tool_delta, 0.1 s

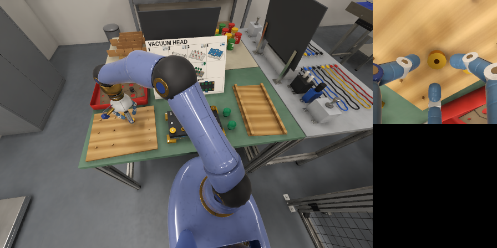R -283 576 411, 0 100 1, -53 -1 85, 43, tips 0 -30 146, 26 15 147, -25 14 146. Base. Head -9 57. Camera 636, 0 84 54, 100 0 0

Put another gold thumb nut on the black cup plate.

R500500504500500500500t500499500i500500500m501501500 B500500500 E500499
